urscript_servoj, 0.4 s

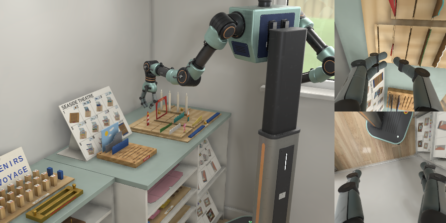R joints -58 6 126 4 -67 -16, 95 -255 70, 0 0 -100, 94 34 0, 126, tips 0 -75 146, 12 74 147, -12 74 147. L joints 27 12 68 8 -89 25, 576 346 144, 9 6 -99, -87 -49 -11, 13, tips 0 15 146, 12 -15 147, -12 -15 146. Torso joints 917. Base. Camera -1395 1496 882, 79 -52 -32, -54 -84 0
servoj([-1.0159, 0.1091, 2.1919, 0.0632, -1.1732, -0.2799]) # right
rq_move(0) # right
set_thumb([0.000, -0.075, 0.146]) # right
set_index([0.012, 0.074, 0.147]) # right
set_middle([-0.012, 0.074, 0.147]) # right
servoj([0.4699, 0.2033, 1.1781, 0.1313, -1.5612, 0.4329]) # left
rq_move(229) # left
set_thumb([0.000, 0.015, 0.146]) # left
set_index([0.012, -0.015, 0.147]) # left
set_middle([-0.012, -0.015, 0.146]) # left
set_torso([0.917])
set_base([0.000, 0.000, 0.0000])

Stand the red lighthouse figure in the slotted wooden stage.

servoj([0.4756, 0.1938, 1.0818, 0.1248, -1.4685, 0.4291]) # left
rq_move(225) # left
set_thumb([0.000, 0.016, 0.146]) # left
